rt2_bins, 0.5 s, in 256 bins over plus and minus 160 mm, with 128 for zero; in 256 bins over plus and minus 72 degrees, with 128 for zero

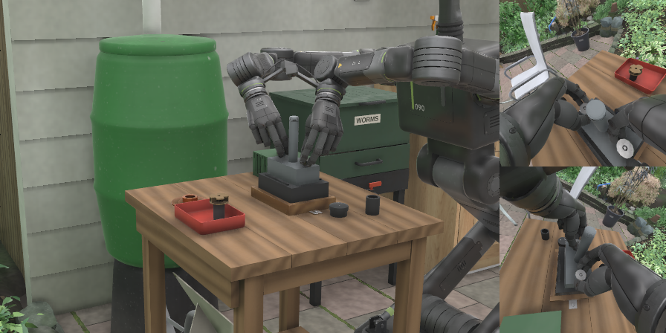R 533 -51 120, -31 14 -94, 40 92 0, 21, tips 15 29 125, 24 64 126, 6 65 126, -10 41 66, -22 39 59. L 530 46 121, 31 -14 -94, -40 -91 0, 22, tips 15 -28 125, 24 -64 125, 6 -65 125, -10 -41 66, -21 -40 59. Base. Camera 1424 1340 519, -48 -84 -26, -87 50 1

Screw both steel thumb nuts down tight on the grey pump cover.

0 128 128 128 128 128 109 247 129 141 123 127 122 126 128 122 125 128 128 126 129 128 126 129 128 128 128 128 110 245 129 118 125 127 130 127 128 132 126 128 128 126 128 128 126 128 128 128
